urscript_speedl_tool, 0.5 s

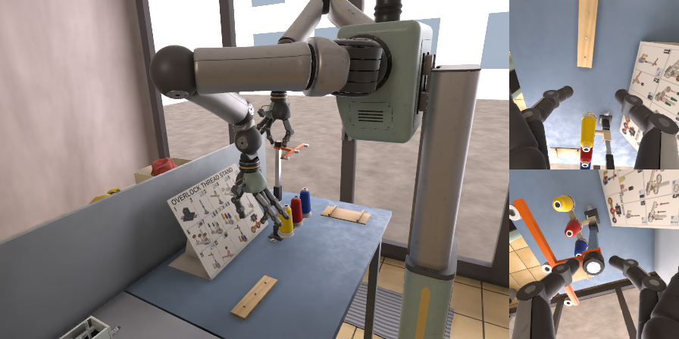R 71 303 1176, -4 100 3, -73 -5 68, 38, tips 0 -29 145, 23 102 129, 0 27 147, -23 103 129. L -28 455 887, 0 100 -1, -86 0 52, 54, tips 0 37 145, 23 -102 129, 0 -35 147, -23 -103 129. Base. Camera 701, -2 33 94, 100 5 0

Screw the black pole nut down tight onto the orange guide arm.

speedl(in_tool([-0.004, -0.002, 0.000, 0.00, -0.01, -0.02]), a=5) # right
rq_move(196) # right
set_thumb([0.000, 0.011, 0.000]) # right
set_index([0.000, 0.000, 0.000]) # right
set_middle([0.000, -0.012, 0.000]) # right
set_ring([0.000, 0.000, 0.000]) # right
speedl(in_tool([0.000, 0.000, 0.000, 0.00, 0.00, 0.00]), a=5) # left
rq_move(145) # left
set_thumb([0.000, 0.000, 0.000]) # left
set_index([0.000, 0.000, 0.000]) # left
set_middle([0.000, 0.000, 0.000]) # left
set_ring([0.000, 0.000, 0.000]) # left
set_base([0.000, 0.000, 0.000])
